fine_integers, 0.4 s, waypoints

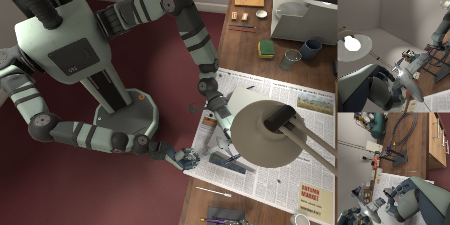R 656 219 896, 29 95 14, 68 -10 -72, 0, tips 14 28 90, 16 44 92, 6 38 53, -8 36 47. L 673 333 928, 73 1 -69, -68 18 -71, 11, tips 15 -22 91, 15 -54 92, 5 -37 57, -8 -35 51. Camera 744 114 1522, -41 14 -90, 48 87 -9
65644,21943,89579,-14536,-3376,-8547,4,1434,2843,9047,1577,4419,9182,573,3795,5256,-816,3569,4730,67345,33315,92799,-15563,18655,-6549,1132,1456,-2162,9107,1475,-5444,9194,545,-3664,5701,-839,-3471,5061

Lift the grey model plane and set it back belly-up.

65628,21893,89719,-14605,-3391,-8605,0,1488,3252,8885,1637,3926,8919,572,3747,5288,-814,3530,4724,67345,32563,92711,-15533,18520,-6707,0,1507,-2518,8901,1565,-4878,8963,543,-3664,5752,-837,-3478,5061
